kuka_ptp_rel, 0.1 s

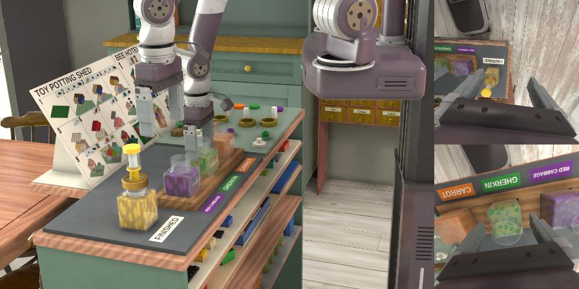R joints -33 57 17 86 1 20 46, 413 44 958, -1 0 -100, 22 98 0, 94. L joints 30 26 18 96 0 40 -50, 414 394 1154, 1 0 -100, 34 94 0, 94. Torso joints 905. Base. Camera 120 1490 1534, 16 -92 -36, -99 -15 -4

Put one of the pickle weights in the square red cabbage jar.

R: PTP_REL {A1 0.35, A2 -2.86, A3 0.22, A4 2.26, A5 -0.02, A6 0.32, A7 -0.34}
